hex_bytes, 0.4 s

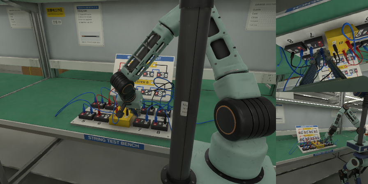R -9 422 779, 17 76 63, -96 0 27, 12. Base. Camera 1357, 0 37 93, 100 1 0

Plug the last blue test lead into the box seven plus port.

8177EE83C800800800F48800800800
